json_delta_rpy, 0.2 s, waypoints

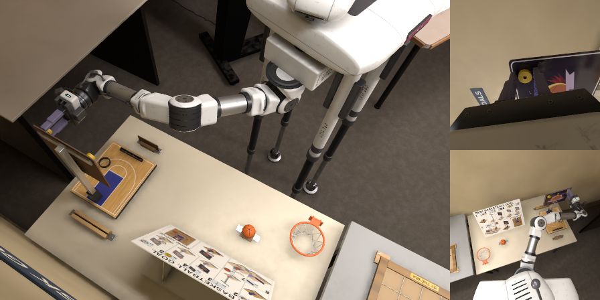R 879 -377 365, 96 28 2, 5 -11 -99, 33. Base. Camera 904 382 1220, -37 -35 -86, -72 70 2

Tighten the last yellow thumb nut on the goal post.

{"arm": {"position": {"x": -0.2, "y": -0.3, "z": 0.1}, "rotation": {"roll": -55.3, "pitch": -13.9, "yaw": 6.2}}, "base": {"forward": 0.3, "left": 0.3, "turn_left": 0.0}}
